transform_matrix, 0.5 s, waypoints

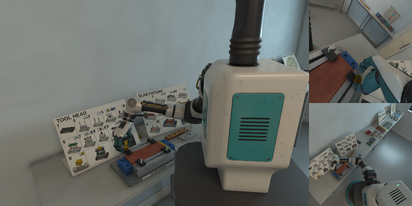R 421 -379 98, 0 0 -100, 50 87 0, 40, tips 15 18 125, 23 72 125, 6 72 125, -10 40 66, -22 39 59. Base. Camera 128 473 664, 14 -93 -35, -99 -13 -4
matrix: -0.866 0.500 -0.004 0.421 0.500 0.866 -0.002 -0.379 0.003 -0.004 -1.000 0.098; gripper: 0.040; thumb: 0.015 0.018 0.125; index: 0.023 0.072 0.125; middle: 0.006 0.072 0.125; ring: -0.010 0.040 0.066; little: -0.022 0.039 0.059
base: 0.000 0.000 0.000

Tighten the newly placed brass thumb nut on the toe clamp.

matrix: -0.861 0.509 0.006 0.423 0.509 0.861 -0.005 -0.355 -0.007 -0.002 -1.000 0.100; gripper: 0.032; thumb: 0.016 0.026 0.124; middle: 0.006 0.073 0.125
